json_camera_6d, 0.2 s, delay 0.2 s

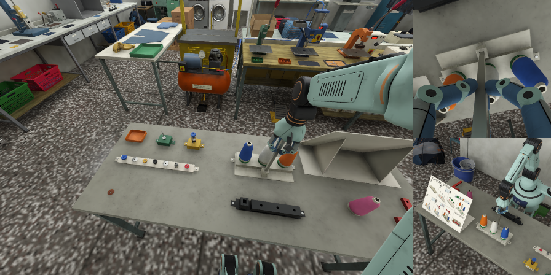R 276 44 587, 1 65 76, -59 -61 53, 8, tips 0 -15 147, 10 6 146, -8 5 146. Base. Camera 1483, 0 -66 -76
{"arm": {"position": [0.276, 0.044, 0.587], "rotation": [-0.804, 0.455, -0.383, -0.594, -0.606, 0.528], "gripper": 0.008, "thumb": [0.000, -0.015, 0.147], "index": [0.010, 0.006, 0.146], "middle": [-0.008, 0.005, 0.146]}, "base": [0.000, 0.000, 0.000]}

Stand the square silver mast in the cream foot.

{"arm": {"position": [0.277, 0.059, 0.604], "rotation": [-0.804, 0.453, -0.384, -0.594, -0.608, 0.527], "gripper": 0.000, "thumb": [0.000, -0.003, 0.141], "index": [-0.003, -0.002, 0.138], "middle": [0.003, -0.001, 0.139]}, "base": [0.000, 0.000, 0.000]}
